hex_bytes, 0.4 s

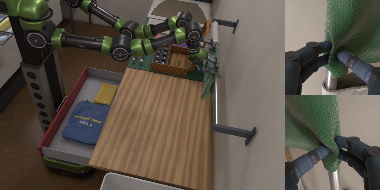R 422 751 946, 81 56 -17, 55 -83 -11, 8, tips 0 -14 143, 12 10 145, -12 12 146. L 454 755 1122, 92 34 -20, -33 94 8, 8, tips 0 16 143, 12 -9 145, -12 -9 145. Base. Camera 2128, 6 71 70, 100 -9 0

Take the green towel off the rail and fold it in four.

8047FF7DD800800800FFF8008B17A080076F7B48007717AA7F98017D9800800800FFF8007527A180088F7B58008927B3800800800
